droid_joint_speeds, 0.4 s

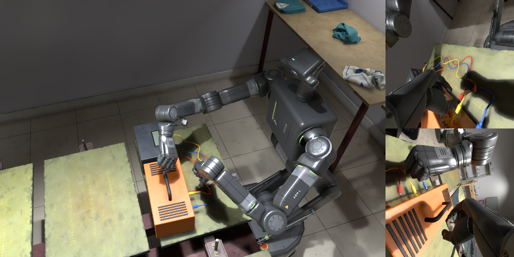R joints 81 -1 -42 52 74 -77 -79, 628 80 206, 50 17 -85, -31 95 1, 17, tips 15 24 124, 15 70 126, 6 43 74, -10 40 66, -21 39 59. L joints 57 30 -37 100 79 -97 -65, 475 120 104, 34 4 -94, 35 92 16, 10, tips 15 -30 124, 15 -65 126, 7 -44 75, -10 -40 66, -21 -39 59. Torso joints 302. Base. Camera 712 875 1286, -17 -66 -73, -97 25 1

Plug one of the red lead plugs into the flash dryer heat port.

[0.00, 0.00, 0.00, 0.01, 0.00, 0.00, 0.00, 0.82, 0.000, 0.000, 0.000, 0.000, 0.000, 0.000, 0.000, 0.000, 0.000, 0.000, 0.000, 0.000, 0.000, 0.000, 0.000, -0.04, -0.06, -0.06, -0.06, -0.05, 0.06, -0.07, 0.90, 0.000, 0.000, 0.000, 0.000, 0.000, 0.000, 0.000, 0.000, 0.000, 0.000, 0.000, 0.000, 0.000, 0.000, 0.000, 0.000, 0.000, 0.000, 0.000]
